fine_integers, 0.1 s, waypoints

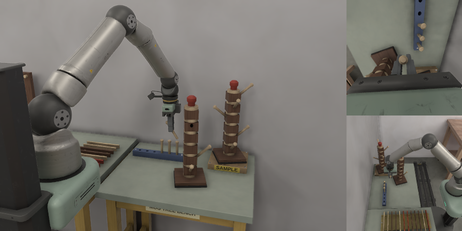R 582 -198 903, 0 -4 -100, 100 3 0, 10. Base. Camera -635 -524 1391, 92 24 -32, 25 -97 1
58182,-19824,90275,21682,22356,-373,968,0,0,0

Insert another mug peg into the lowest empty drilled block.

58004,-20837,90972,23194,20432,-874,0,0,-61,1
